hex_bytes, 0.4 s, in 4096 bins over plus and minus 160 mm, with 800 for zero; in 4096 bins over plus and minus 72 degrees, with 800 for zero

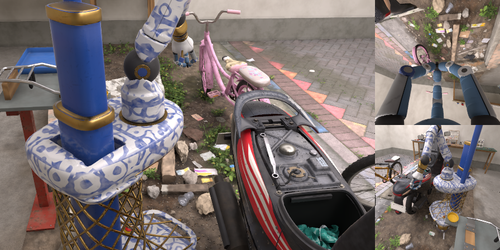R 13 538 1504, 19 87 46, -85 -9 52, 7, tips 0 -13 146, 10 5 145, -9 5 145. Base. Camera 705, 1 49 87, 100 -3 0

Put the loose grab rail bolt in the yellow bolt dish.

9E8CD37BC76884891BFFF800800800800800800800800800800800800
